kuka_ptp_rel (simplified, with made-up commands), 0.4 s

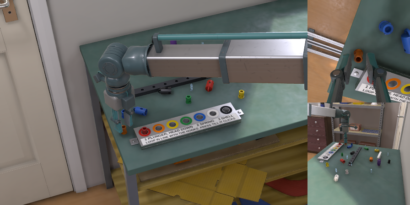R joints 24 80 165 165 0 -80 29, 759 -317 37, -1 0 -100, -80 -60 1, 25. Torso joints 695. Base. Camera 742 738 1059, -5 -74 -67, -99 11 -5

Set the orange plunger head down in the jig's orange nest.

PTP_REL {A1 0.01, A2 -0.32, A3 0.5, A4 0.5, A5 0.03, A6 0.33, A7 -0.32}
